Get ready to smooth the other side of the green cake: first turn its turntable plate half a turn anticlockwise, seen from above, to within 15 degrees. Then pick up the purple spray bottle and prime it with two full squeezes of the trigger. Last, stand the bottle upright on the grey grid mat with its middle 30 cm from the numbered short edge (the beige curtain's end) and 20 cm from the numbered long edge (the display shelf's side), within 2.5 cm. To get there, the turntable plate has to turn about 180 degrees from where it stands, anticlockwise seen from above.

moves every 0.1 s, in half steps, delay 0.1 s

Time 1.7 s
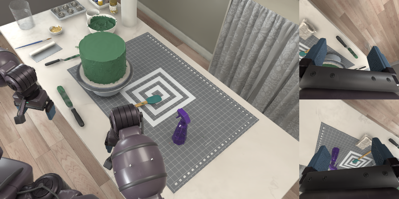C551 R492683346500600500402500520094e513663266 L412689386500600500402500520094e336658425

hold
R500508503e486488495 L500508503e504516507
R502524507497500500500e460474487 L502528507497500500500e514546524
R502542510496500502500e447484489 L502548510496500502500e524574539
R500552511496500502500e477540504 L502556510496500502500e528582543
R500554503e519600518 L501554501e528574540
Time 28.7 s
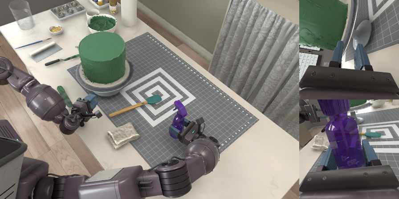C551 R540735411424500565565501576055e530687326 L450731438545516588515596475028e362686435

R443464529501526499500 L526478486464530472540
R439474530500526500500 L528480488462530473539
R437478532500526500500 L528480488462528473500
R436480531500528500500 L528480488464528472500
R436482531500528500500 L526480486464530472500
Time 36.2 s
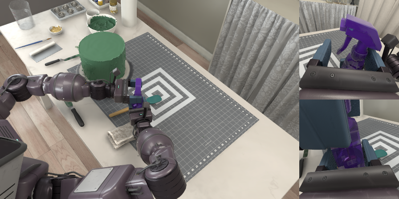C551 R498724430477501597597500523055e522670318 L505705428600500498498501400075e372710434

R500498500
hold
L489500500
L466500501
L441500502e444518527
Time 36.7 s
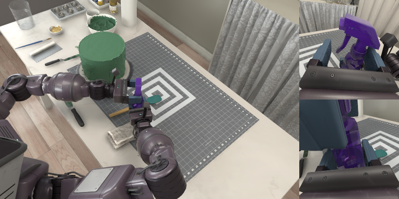C551 R498724431477501597597500523055e522670318 L504705427600500498498501400075e372710434

L424500503
R510500507500502500500 L422488493
R529498516 L427466479
R550498525500504500500 L439450468
R568500533497506500500 L458444463
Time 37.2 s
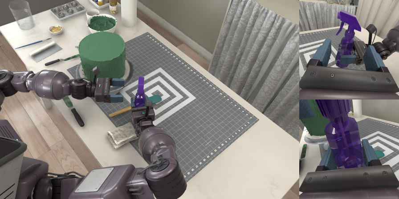C551 R502724433478501598598500522055e523671319 L484701425600500499499501400075e355712441

R584502542497506500500 L473448467
R596504546497506500500 L483458474
R599506549497508500500 L489474482
R601506550497508500500 L496488493
R601510550497508500500
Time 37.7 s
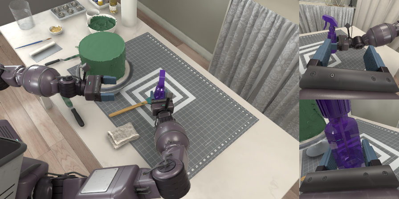C551 R526725445484503599599501516055e528680323 L478690418600500499499501400075e349703442

R601514550497508500500
R599518549497508500500
R598522547497508500500
R594528546497508500500e512578549 Le500498500
R586538545497506500500 Le501506501
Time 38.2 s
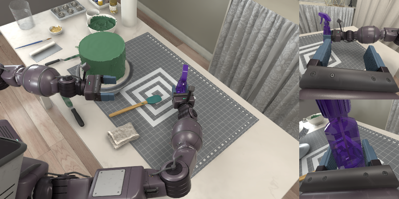C551 R553730458490506599600501510055e534701331 L478690418600500499499501400075e349702442

R574542541499506499500
R556550531
R536542517499504499500
R519532509
R509526505
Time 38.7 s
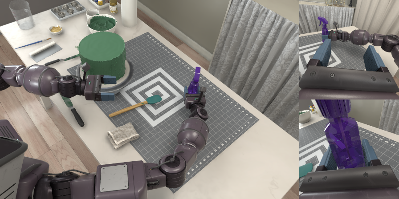C551 R568741467494507600600500506055e534716344 L478690418600500499499501400075e349703442

R503524503
R500518500
hold
hold
hold
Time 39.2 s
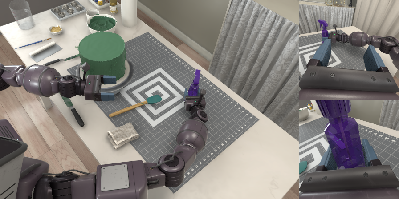C551 R569746467495507600600500505055e533719347 L478690418600500499498501400075e349703442

hold
R500504500
R500506500
R500506500
R500504500500500500533
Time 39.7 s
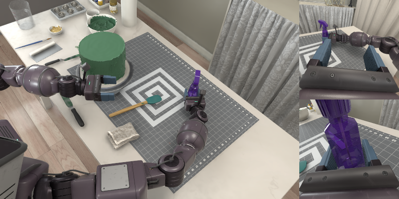C551 R569746467495507600600500505055e533720347 L478690418600500498498501400075e349703442

hold
L500500500
hold
hold
hold
